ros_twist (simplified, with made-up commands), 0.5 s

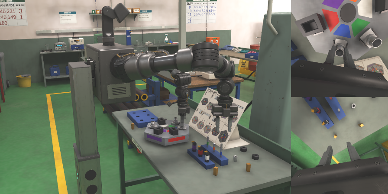R 470 -450 233, 0 0 -100, 92 -38 0, 44. L 497 5 96, 0 0 -100, 52 86 0, 24. Base. Camera -315 -1487 751, 34 90 -27, 93 -36 -2

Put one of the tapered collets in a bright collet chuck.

right_twist: {linear: {x: 0.000, y: 0.000, z: 0.000}, angular: {x: 0.00, y: 0.00, z: 0.00}}
right_gripper: {position: 0.044}
left_twist: {linear: {x: -0.001, y: 0.001, z: 0.012}, angular: {x: 0.00, y: 0.00, z: 0.00}}
left_gripper: {position: 0.044}
cmd_vel: {linear: {x: 0.000, y: 0.000}, angular: {z: 0.000}}
